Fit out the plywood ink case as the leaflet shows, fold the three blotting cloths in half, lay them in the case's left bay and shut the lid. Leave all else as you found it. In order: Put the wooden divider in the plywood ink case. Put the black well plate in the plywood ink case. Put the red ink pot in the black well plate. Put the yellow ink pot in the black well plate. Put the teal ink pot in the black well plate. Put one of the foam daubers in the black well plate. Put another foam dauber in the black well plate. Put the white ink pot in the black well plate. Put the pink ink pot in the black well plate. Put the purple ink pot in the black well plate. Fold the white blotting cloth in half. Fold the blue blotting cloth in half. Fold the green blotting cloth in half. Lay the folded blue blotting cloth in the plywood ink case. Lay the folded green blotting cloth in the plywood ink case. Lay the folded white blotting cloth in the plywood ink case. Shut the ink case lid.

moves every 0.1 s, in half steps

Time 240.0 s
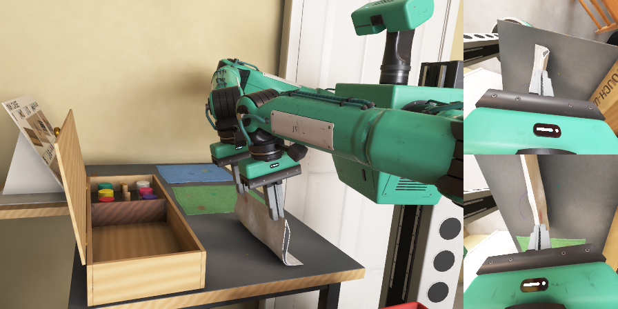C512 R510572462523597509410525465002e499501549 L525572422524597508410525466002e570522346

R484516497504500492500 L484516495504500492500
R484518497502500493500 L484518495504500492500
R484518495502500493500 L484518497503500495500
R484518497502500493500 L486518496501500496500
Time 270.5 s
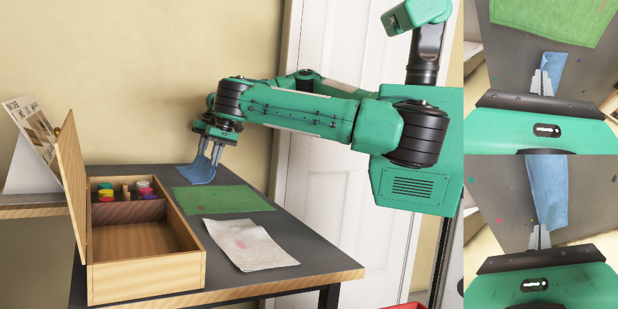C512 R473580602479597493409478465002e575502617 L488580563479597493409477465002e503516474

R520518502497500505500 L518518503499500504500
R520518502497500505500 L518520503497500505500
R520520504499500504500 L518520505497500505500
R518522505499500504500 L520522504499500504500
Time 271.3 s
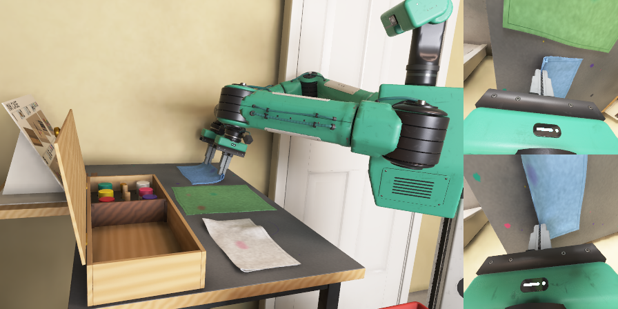C512 R480588603474596490410472465002e582505624 L494589565474596490410472465002e505520479

R513510506 L511508503
R511508507 L510506505
hold
L503500503
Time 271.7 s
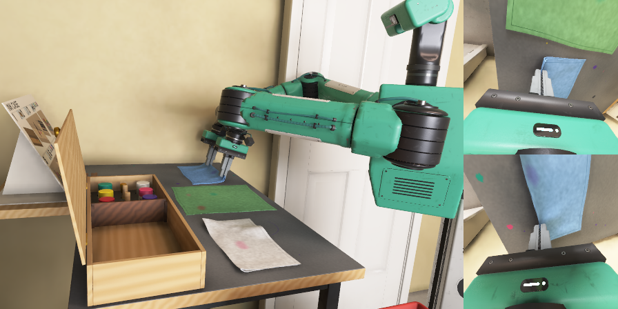C512 R481589603474596491410473465002e583505624 L495590565474596491410472465002e506521480

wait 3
R505502509
L504500507
L505500509
L505500509
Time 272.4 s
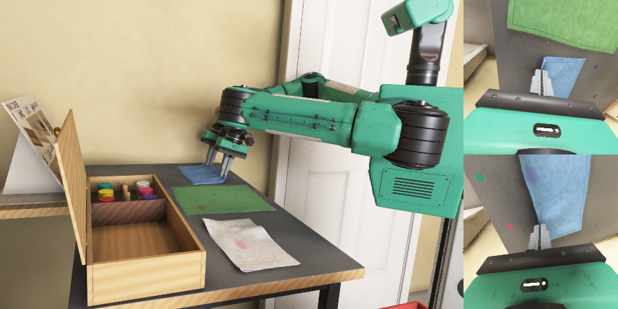C512 R481589604474596491410473465002e583505624 L495590566474596491410472465002e506521480

hold
hold
hold
Re493490492
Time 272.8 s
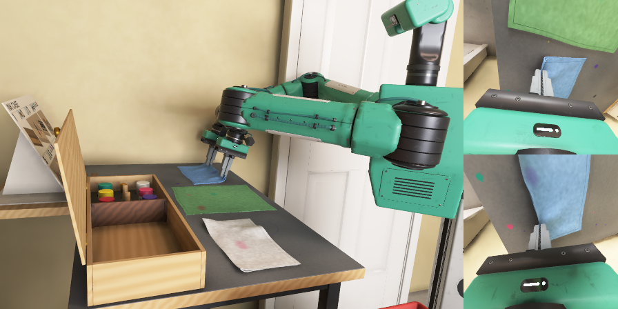C512 R481589604474596490410473465002e583505624 L495590566474596491410472465002e506521481

R504502507e486472482 Le503496501
Re481456473
R504502505
hold
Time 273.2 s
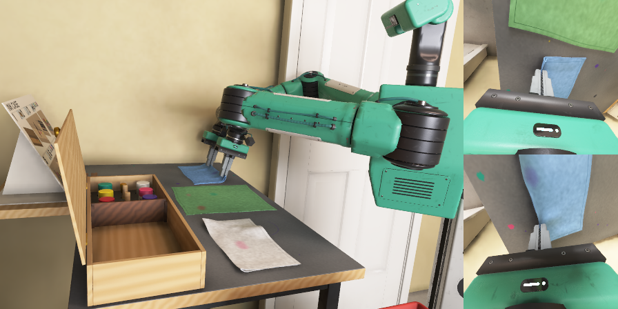C512 R481590604474596491410473465002e583504624 L496590567474596490410472465002e506520481

hold
hold
hold
R503500503501500497500 L502500499499500498500
R503500503501500496500e491514497 L502500499501500496500
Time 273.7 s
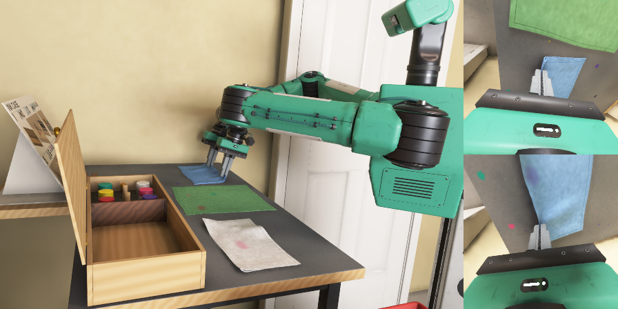C512 R482590604475596491410474465002e582504624 L496590567475596490410473466002e506521481

R501500502502500493500e488518495 L500500500502500493500
R501502502503502491500e486520494 L497500499504500492500
R500500500503500489500 L499500498505500490500
R501496497505500488500 L501498496505500488500
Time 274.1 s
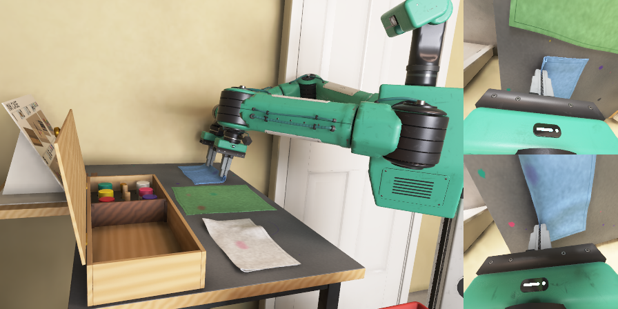C512 R481590605482598492408480465002e580507623 L495591567481598493409480465002e505522479

R503496495505500488500 L503496495505500488500
R501494496505500490500 L502496493505500488500
R501496497505500490500 L503498495503500491500
R501498497503500491500 L501498496504500492500
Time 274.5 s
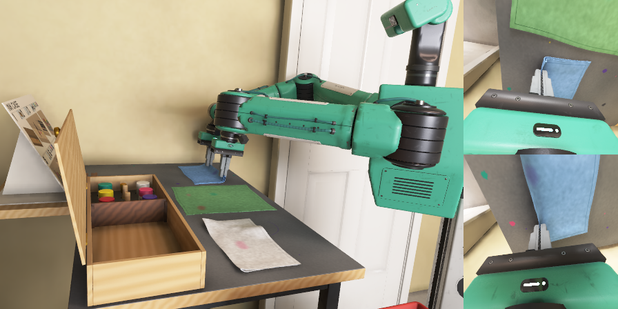C512 R481590605490599496407489464002e576506619 L496590566489599496407488464002e504524476

R501498497502500493500 L501498497502500493500
L501498496
R503498497501500497500 L501498497501500497500
hold
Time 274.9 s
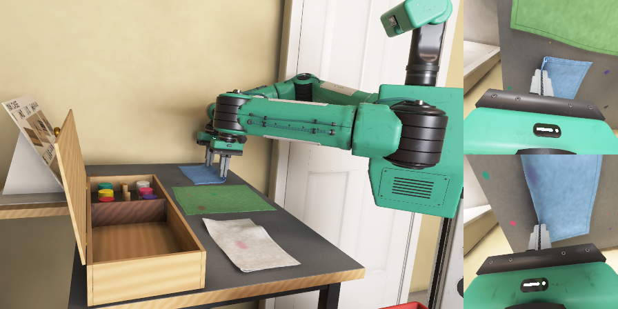C512 R481590605493600497407492464002e574506618 L496590566492600497407491464002e503525475

R501498497
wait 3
L501498496
L499496492
L499496490
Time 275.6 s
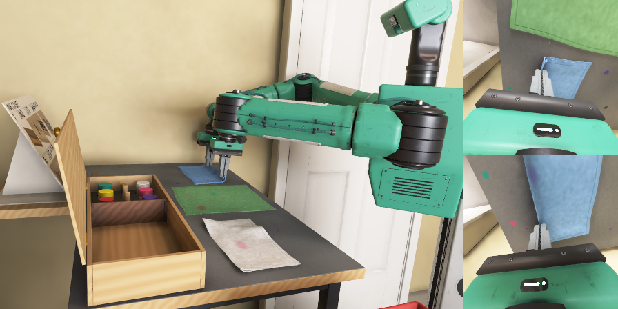C512 R481590605493600497407492464002e574506618 L495590566492600497407491464002e503525475

hold
hold
hold
R502496499501500502514 L503498497500500500514
hold
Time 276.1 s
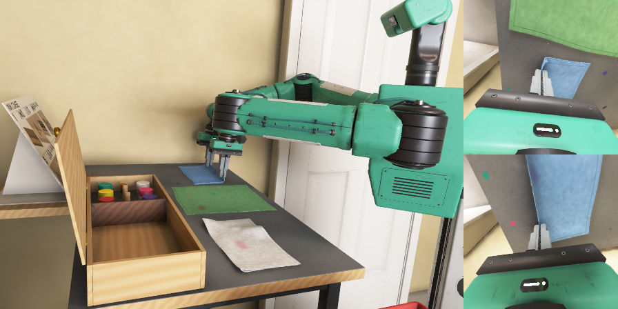C512 R481590605492600497407491464002e575506618 L495590565492600497407491464010e502525474

L501498497
hold
hold
hold
R508496498503500495500 L509496501501500497500
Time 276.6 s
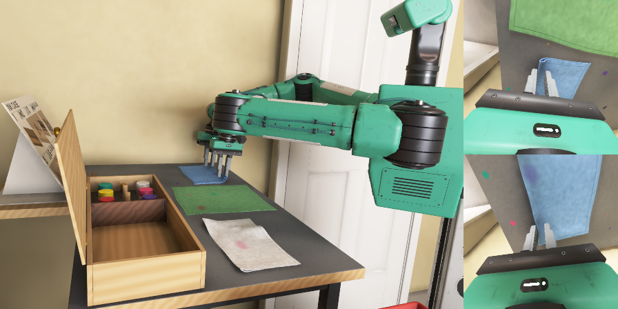C512 R481590605492600497407491464016e575506618 L495590565492600497407491464016e503525474

R515492499503500491500 L516494503502500493500
R516486499505502488500 L521488506505500488500
R518482498505502488500 L520482504506500487500
R515472493505500490500 L515472499503500491500
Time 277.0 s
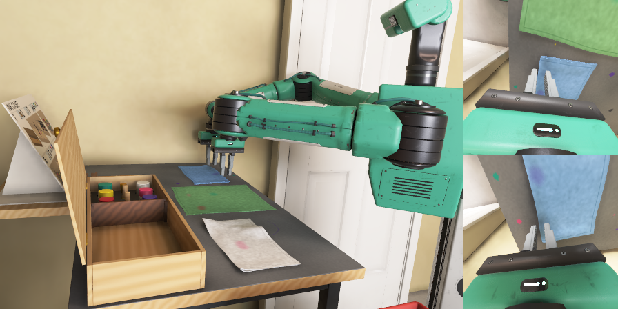C512 R484588605500600499406499465016e574505617 L499588567499600500407499464016e502525474

R508462491503500495503e491480486 L508464491503500495503
R499460484 L499462485
R493464479500500500506 L493466477500500500504
R488468475 L489468472
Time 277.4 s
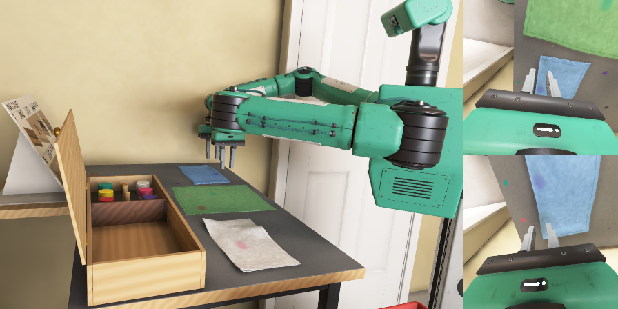C512 R484581602502600500406502465024e573500615 L499581564501600500407501464023e501523471

R488470475500500500504 L488470470500500500505
R487470473 L488470470
R487468473501500502504 L488470470500500500504
R487468473 L488470468
